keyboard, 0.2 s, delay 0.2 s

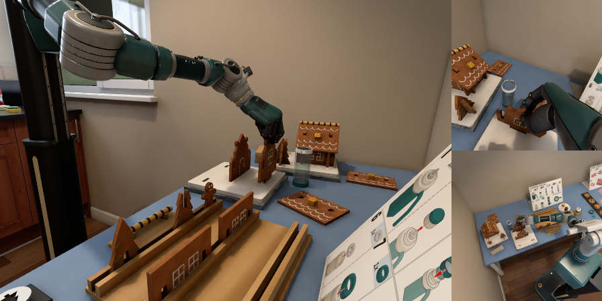R 135 150 722, 20 92 34, 87 0 -49, 3, tips 14 36 124, 23 54 125, 5 54 125, -10 43 56, -22 42 51. Base. Camera 308, 0 25 97, 100 -2 0

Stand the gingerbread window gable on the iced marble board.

> f3 x3
